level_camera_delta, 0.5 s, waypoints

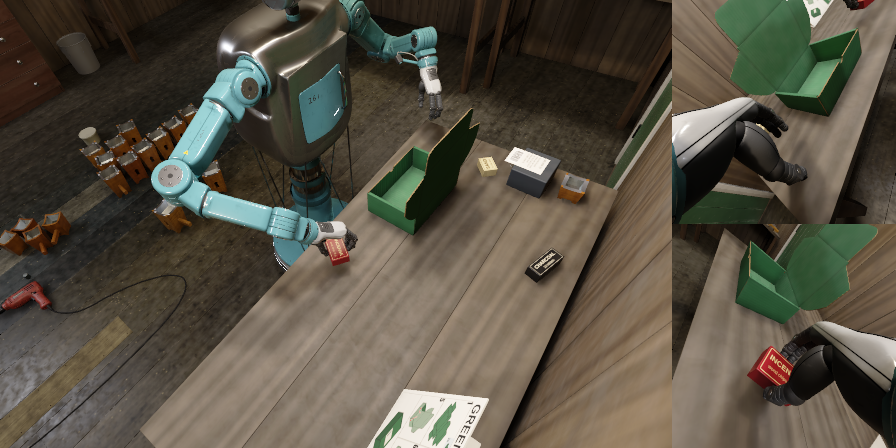R -75 921 637, 9 100 3, 95 -10 31, 45, tips 15 13 124, 21 73 125, 4 73 125. L 236 870 1153, -6 100 -7, -36 5 93, 63, tips 15 -8 125, 21 -86 126, 4 -85 126. Base. Camera 1804, -7 79 61, 100 9 0

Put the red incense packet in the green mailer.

R622440621500566499486t501513498i500492498m500496499 L500500500500500500501t500500500i500500500m500501500
